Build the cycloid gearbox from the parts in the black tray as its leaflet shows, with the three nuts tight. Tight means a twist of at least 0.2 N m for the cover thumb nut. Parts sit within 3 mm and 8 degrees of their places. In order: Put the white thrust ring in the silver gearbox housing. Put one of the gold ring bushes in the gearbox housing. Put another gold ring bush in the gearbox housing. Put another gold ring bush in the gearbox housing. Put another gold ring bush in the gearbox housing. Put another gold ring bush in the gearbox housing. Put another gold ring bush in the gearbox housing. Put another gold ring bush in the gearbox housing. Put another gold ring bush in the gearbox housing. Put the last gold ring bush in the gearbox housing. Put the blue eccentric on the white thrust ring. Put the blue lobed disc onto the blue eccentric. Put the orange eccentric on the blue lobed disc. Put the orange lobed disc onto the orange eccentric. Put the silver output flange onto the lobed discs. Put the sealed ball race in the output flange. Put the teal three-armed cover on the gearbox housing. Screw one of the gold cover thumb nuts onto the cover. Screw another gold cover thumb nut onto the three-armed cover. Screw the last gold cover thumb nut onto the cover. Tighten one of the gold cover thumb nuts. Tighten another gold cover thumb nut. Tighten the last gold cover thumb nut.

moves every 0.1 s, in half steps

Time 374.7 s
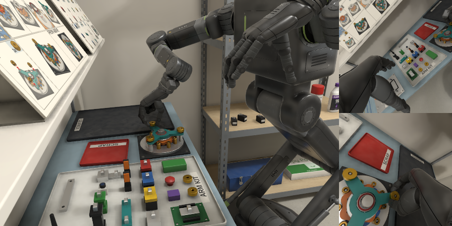C522 R480596465500600500401500511018t514529624i521561625m508564626r490543556l478542551e488535539 L542531369501600500600499496096t515512623i521394624m504394625r487393622l472396602e628508326

Rt493499499i500501500m501500500
Rt495499500i499501500m501500500
Rt498499500i499501500m501501499
R500500503t499498500i499502500m501501499
Rt503493500i500509500m500507499r500498504l500499503
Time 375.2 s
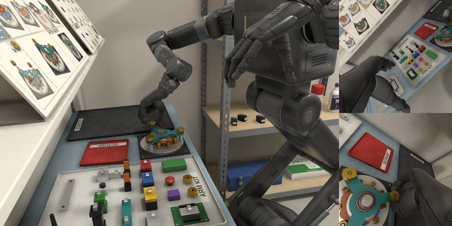C522 R480596465500600500401500512026t507525624i522565625m510568626r490543556l478542551e488535539 L542531369501600500600499496096t515512623i521394624m504394625r487393622l472396602e628508326

Rt505493501i501511500r500499503
Rt506496501i502507500m499504500r500498506l501498506
Rm498500500r500500504
Rt503501500r500500503l500500503
R500496500m498500500r500500502l500500502
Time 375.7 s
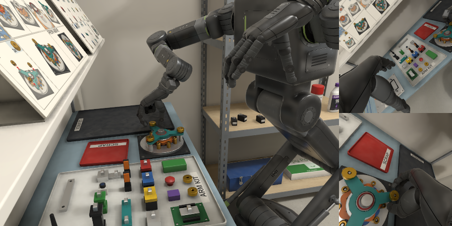C522 R480596465500600500401500512038t514520624i524573625m508573625r490541563l478540557e488535539 L542531369501600500600499496096t515512623i521394624m504394625r487393622l472396602e628508326

R500492500r500500502
R500484500r500500502e496488501
R500478497500498500500r500500502l501500501e494484497
R500474489500494500500e491484492
R500476469500484500500r500499501
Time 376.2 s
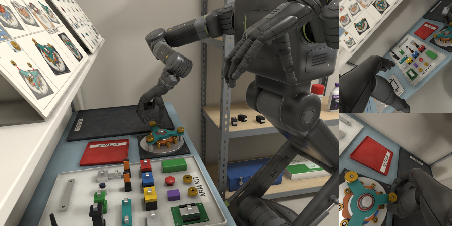C522 R480591463500600500400500508037t515521624i524573625m507573625r490541566l479539559e487532538 L542531369501600500600499496096t515512623i521394624m504394625r487393622l472396602e628508326

R499486446500474500500
R496494432499468501500
R497500425499464501500
R497500425500464500500
R497498425499464499500e485492455
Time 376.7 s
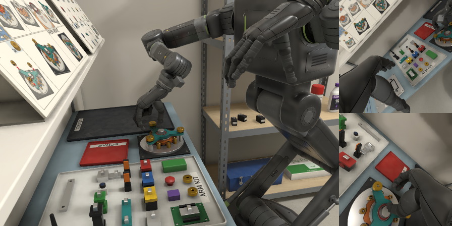C522 R479590446500600500402500480037t515521624i524573625m507573625r490540566l479539559e484532528 L542531369501600500600499496096t515512623i521394624m504394625r487393622l472396602e628508326

R498500434497468500500e488492461
R499508449499474501500e492498470
R501518467500484500500
R500528486
R499526499
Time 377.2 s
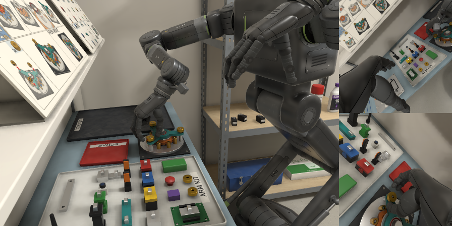C522 R479595436500600500407500464037t515521624i524573625m507573625r490540566l479539559e482532521 L542531369501600500600499496096t515512623i521394624m504394625r487393622l472396602e627508326

R500514503497500500500
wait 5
R500498503
hold
hold
hold
Rt500505500i500495500m500495500
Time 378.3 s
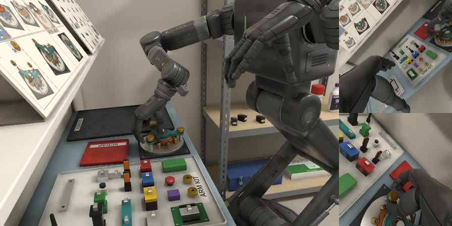C522 R479596436500600499407500464037t515521624i524573625m507573625r490540566l479539559e483534521 L542531369501600500600499496096t515512623i521394624m504394625r487393622l472396602e628508326

hold
Rt500505500i500495500m500494500
Rt500504500i500495500m500494500
Rt500504500i500495500m500494500
Rt500499500i500495500m500494500
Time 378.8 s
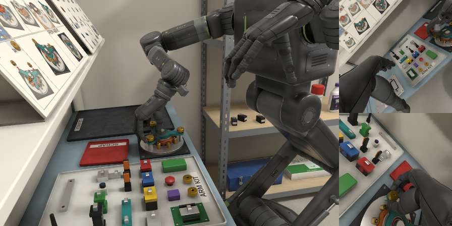C522 R479596436500600499407500464023t515526625i524565625m507564626r490540566l479539559e483534521 L542531369501600500600499496096t515512623i521394624m504394625r487393622l472396602e628508326

Ri500495500m500499500
Ri500495500
Rt501509498i499496499m499495498
Rt502525492i498489495m499487494r500501498l500500498
Rt503534487i497485493m499483492r500500497
Rr500500497l501500497
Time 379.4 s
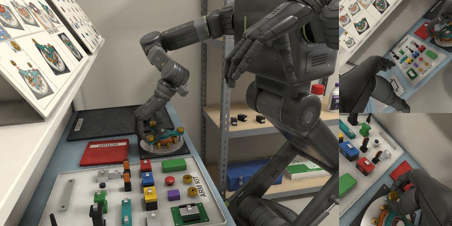C522 R479596436500600499407500464018t515528624i523561625m506561625r490540564l479539558e483534521 L542531369501600500600499496096t515512623i521394624m504394625r487393622l472396602e628508326

Rt503531488r500500497
R499498501500502500500i498485494r500500497l501501498
R499498501500516500500r500500497l500500498
R500498503500530500500
R499498501500540500500r500501497l500500498
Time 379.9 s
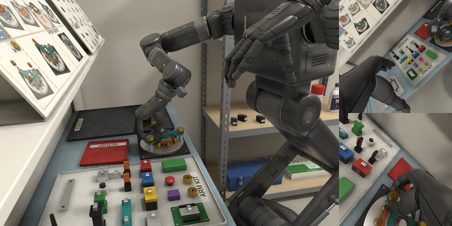C522 R479596436500600499403500477017t513528624i524560625m506562625r490540560l479540554e483535519 L542531369501600500600499496096t515512623i521394624m504394625r487393622l472396602e628508326

R499498501500542500500e501514462
R500498503500542500500t507535485i497484494m499482491r500501498l500501498
R500498503500540500500t509539482i496483493m498480490r500501498l500501498
R500498503500540500500t510543479i496481492m498477488
R499498501500538500500t510542479i496480491r499501499l500501499
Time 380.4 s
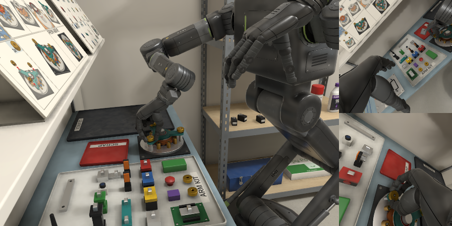C522 R479596436500600499401500513014t511530624i526560625m502559624r490542556l478541551e484540510 L542531369501600500600499496096t515512623i521394624m504394625r487393622l472396602e627508326

R499498501500526500500i495479490m504482490r499501499
Rr500502499
hold
hold
hold
Rt509536484i503481493m498485493
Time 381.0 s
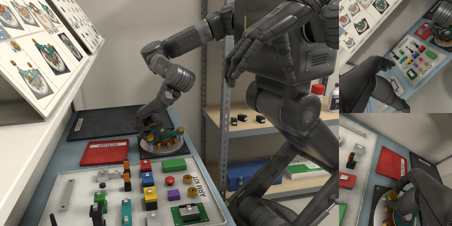C522 R479596437500600500402500522017t512529624i518562625m507559624r490543556l478542551e484541508 L542531369501600500600499496096t515512623i521394624m504394625r487393622l472396602e628508326

R500498492500502500500t508531487i503484494m498488494
R500498492499518499500t507528489i502485495m498490495e498494476
R498498493499536499500t507525491m499491496e495486462
R498498493499546501500t508523492i498486495m499491496e492478453
R500498494499548501500t510521493i498487495m499491496e494474452
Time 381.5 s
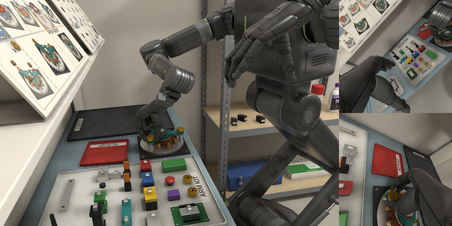C522 R479596437500600500409500541017t510529623i524562625m506560625r490543556l478542551e483539502 L542531369501600500600499496096t515512623i521394624m504394625r487393622l472396602e628508326

R500498494499548499500t511520494i498488496e495472453
R499498496499548499500t513519494m500491496e497472458
R497498494500538500500e498480467
R499498496500526500500t511519494i497489496e500486477
R500498497499518499500t509519494e500488486
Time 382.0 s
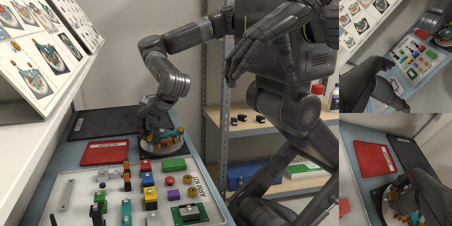C522 R479596436500600500428500570018t513529624i525562625m506562625r490543556l478542551e483534493 L542531369501600500600499496096t515512623i521394624m504394625r487393622l472396602e628508326

R499500501500498500500e500500500
R499500501t510518495
hold
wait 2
Rt507517495i498491497m500493497
Rt503507499i499496499m500497499
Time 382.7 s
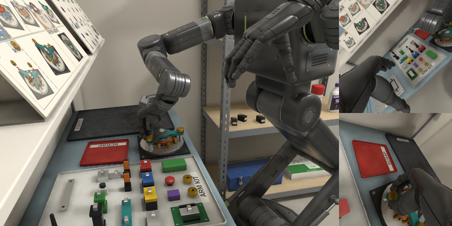C522 R479596437500600501428499569019t514528624i524562625m506561625r490543556l478542551e483534493 L542531369501600500600499496096t515512623i521394624m504394625r487393622l472396602e627508326

Rt500499500i500501500m500501500
Rt500499500i500501500m500501500
Rt501498500i500502500m500501500
Rt501498500i500502500m500502500
Rt501496500i500505500m500505500
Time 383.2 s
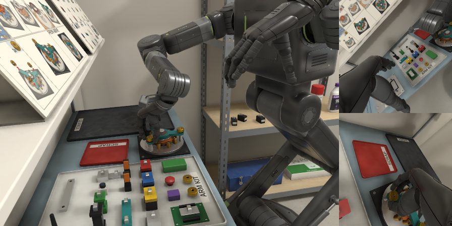C522 R479596436500600501428499569025t514524624i524565625m506564626r490543556l478542551e483534493 L542531369501600500600499496096t515512623i521394624m504394625r487393622l472396602e627508326

Rt501494500i500508500m500511499r500499502l500499501
Rt501497500m500508500r500498506l501498505
Rr500498504l500499504
Rr500498506l500499503
R500498500r500499505l501498503
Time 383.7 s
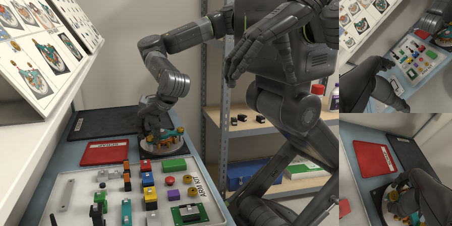C522 R479596436500600501428499569037t515521624i524572625m506573625r490540563l478540556e483534493 L542531369501600500600499496096t515512623i521394624m504394625r487393622l472396602e627508326

R500498497499498499500l501499503e497488494
R499498496497470500500e486450503
R499498499497434500500r500500501l500500501e481428520
R500498503500412500500l500500501
R501498504500406500500l500500501
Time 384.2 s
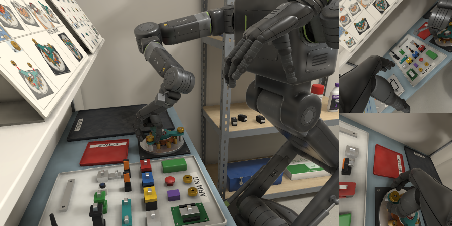C522 R479596435500600500405500530037t515521624i524573625m506573625r490540566l479539559e480523497 L542531369501600500600499496096t515512623i521394624m504394625r487393622l472396602e627508326

R501498504500404500500
R500498503500406500500
R501498501500434500500
R501496501497470500500
R500498500
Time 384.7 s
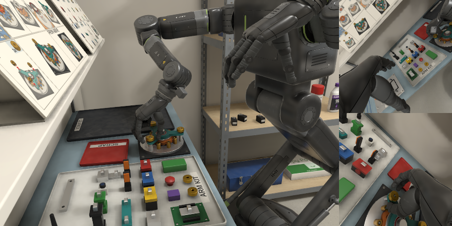C522 R479596436500600500403500475037t515521624i524573625m506573625r490540566l479539559e478518511 L542531369501600500600499496096t515512623i521394624m504394625r487393622l472396602e628507326

hold
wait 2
R500498503
R501498504
hold
R500498503
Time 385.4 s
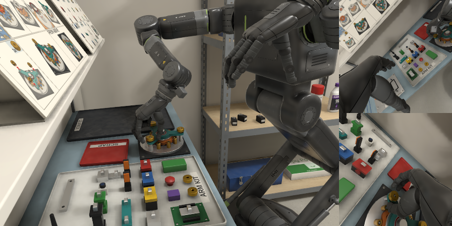C522 R479596436500600499403500475037t515521624i524573625m506573625r490540566l479539559e478518512 L542531369501600500600499496096t515512623i521394624m504394625r487393622l472396602e628507326

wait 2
Rt500505500i500494500m500495500
hold
Rt500504500i500494500m500495500
Rt500504500i500494500m500495500
Ri500494500m500495500
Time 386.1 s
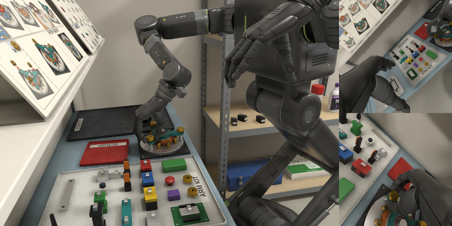C522 R479596436500600499403500476026t515525624i524566626m506568625r490540566l479539559e478518512 L542531369501600500600499496096t515512623i521394624m504394625r487393622l472396602e628507326

Rt500499500i500494500m500495500
Ri499499500m500495500
Rt501509498i499495498m500496498
Rt502527492i497487495m500489494r500500498l500501498
Rt503533487i497483493m499485492r500500497l501500497
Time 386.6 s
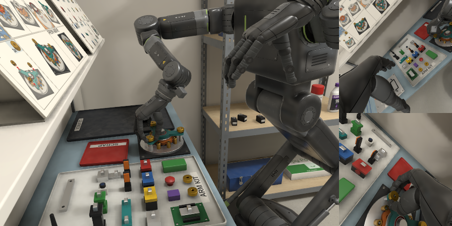C522 R479596436500600499403500475018t515528624i524561625m506563625r490540565l479539558e478518512 L542531369501600500600499496096t515512623i521394624m504394625r487393622l472396602e628507326

Rt503531488l501501497
Rt503532487i497483493m499484492r500500497l501501498
Rt503533486i497482493m500483492r500500497l500500498
Rt504536484i497481492m501482491l500500498
Rt504539481i496479491m501480490r500500497l500500498
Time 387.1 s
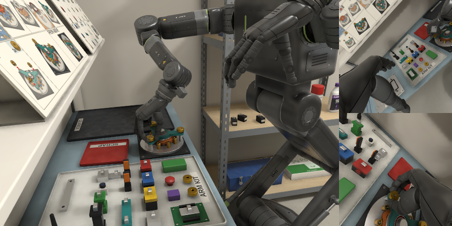C522 R479596436500600499403500475017t515529624i525559625m506563625r491540560l479540554e478518512 L542531369501600500600499496096t515512623i521394624m504394625r487393622l472396602e628508326

R499498504500504500500t505542479i495479491m500478489l500501498
R499498504500516500500r499501497l500501498
R499498504501532499500i498478490e500506472
R499498507501540499500i500476489m500479489l500501499
R500498506501542501500i499477490r500501499l500501499
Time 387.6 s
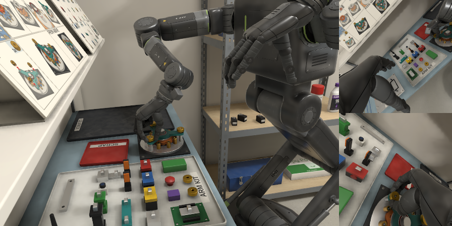C522 R479596435501600499400500492017t512529624i522559625m505563625r490541557l478541552e478519507 L542531369501600500600499496096t515512623i521394624m504394625r487393622l472396602e627508326

R500500506501544501500
R500498506501544499500
R502498507501544499500t510543478r500501499e504514467
R502498507501540499500
R503500506500526500500
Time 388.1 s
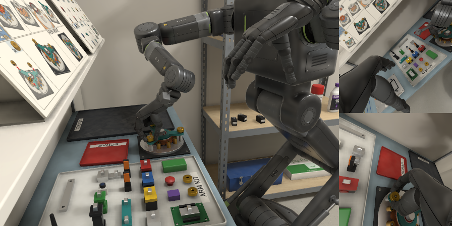C522 R479596435500600499404500527017t507529623i521559625m507564625r490542556l478542551e479523500 L542531369501600500600499496096t515512623i521394624m504394625r487393622l472396602e627508326

Rt515542479i499480491m498477488r500501500
Rt517542479
R503498506501502499500
R500498503t516541478m505482491
Ri494478490m506484492
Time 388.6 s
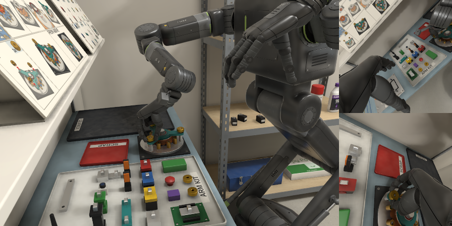C522 R480596436500600500405500532014t511531623i526560625m504561624r490543556l478542551e479524499 L542531369501600500600499496096t515512623i521394624m504394625r487393622l472396602e627508326

R499498501500508500500
R497498494499518501500t512541479i492477489m499481490
R497498492500526500500
R496498490499530499500
R496498490497530500500t514541478i492475488m496480489
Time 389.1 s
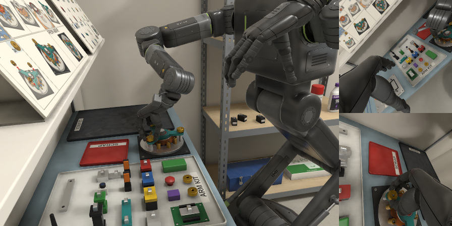C522 R480596437500600501413500549015t510530623i526561626m509561624r490543556l478542551e480527497 L542531369501600500600499496096t515512623i521394624m504394625r487393622l472396602e628508326

R496498490497530500500
R497498492497524500500e504504482
Rt519541478m501483492
hold
hold
R499500501500500500500
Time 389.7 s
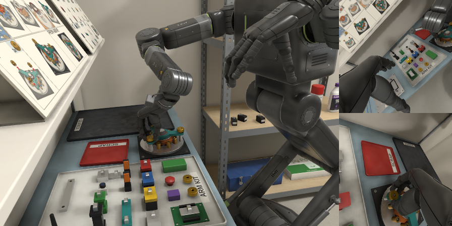C522 R479596436500600500420500559015t508531623i524561626m504561624r490543556l478542551e481528494 L542531369501600500600499496096t515512623i521394624m504394625r487393622l472396602e628508326

Rt520541477i496473487m501482491
hold
hold
R499500501500500500500
hold
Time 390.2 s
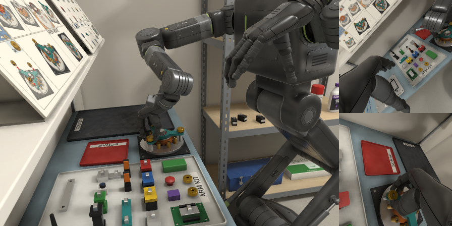C522 R480596437500600501419500559016t511530623i523562626m506560624r490543556l478542551e481528494 L542531369501600500600499496096t515512623i521394624m504394625r487393622l472396602e628508326

Rt519542477
hold
hold
Rt509524492i498485495m499492497
Rt498500500i500499500m500501500
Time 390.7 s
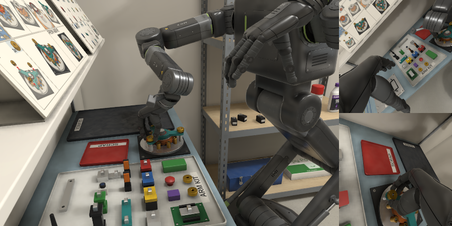C522 R480596437500600501419499558016t514529624i523563626m506559624r490543556l478542551e481528494 L542531369501600500600499496096t515512623i521394624m504394625r487393622l472396602e627508326

Rt499499500i500501500
Rt500499500i500501500m501502500
Rt501499500i500502500m500502500
Rt501499500i500503500m500503500
Rt502494499i500507499m500509500r500498503l500499503
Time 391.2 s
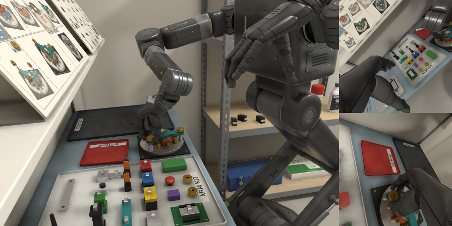C522 R479596437500600501419500559024t512526624i523566626m506563624r490543556l478542551e481528494 L542531369501600500600499496096t515512623i521394624m504394625r487393622l472396602e627508326

Rt503492499i500508499m500513500r500497504
Rt503495500m500508500r500498506l501498506
Ri500502500m500503501r500500504
Rt500501501r500500502l500500503
R499496499500502500500t500501501r500500502l500500502
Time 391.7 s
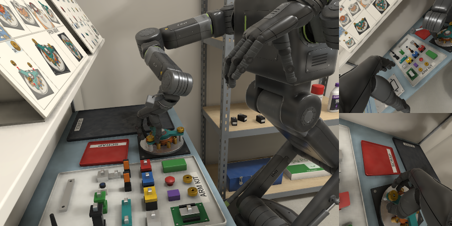C522 R479596437500600501419500559038t515520624i523573625m506573625r490540563l478540558e481528494 L542531369501600500600499496096t515512623i521394624m504394625r487393622l472396602e627508326

R500496497499484499500r500500502
R500496497499448499500i501500500r500500502
R500498503500420500500r500500502l500500501e488464547
R499498504499410501500
R500498503499408499500e491458564
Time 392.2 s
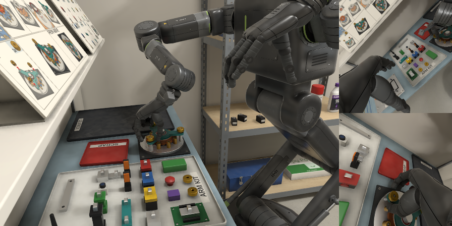C522 R479596436500600500400500508038t515520625i524573625m506573625r490540566l478539559e479522502 L542531369501600500600499496096t515512623i521394624m504394625r487393622l472396602e627507326

R501498501499408499500
R501498501500428500500
R500498503499462501500
hold
hold
